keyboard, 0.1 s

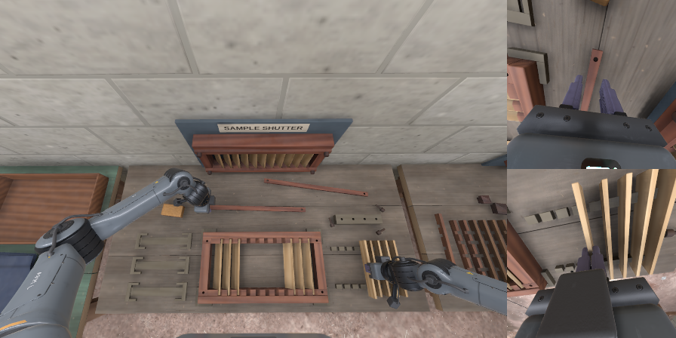R 448 872 -69, 0 100 0, 100 0 0, 7. L -197 887 176, 0 100 0, 1 0 100, 34. Base. Head 0 69. Camera 943, 0 93 36, 100 0 0

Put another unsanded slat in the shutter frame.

R> a18 r10 j2 x7
